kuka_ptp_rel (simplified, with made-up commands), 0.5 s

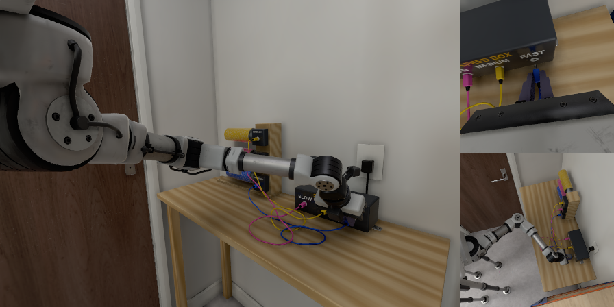R joints -27 76 98 101 144 70 -75, 827 -239 43, 64 -13 -76, -18 -98 2, 12. Torso joints 688. Base. Camera 190 -326 345, 77 62 -16, 62 -78 -4

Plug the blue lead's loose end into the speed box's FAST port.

PTP_REL {A1 1.10, A2 0.09, A3 -0.59, A4 -2.77, A5 -0.62, A6 -1.34, A7 1.35}
GRIP(0.0)
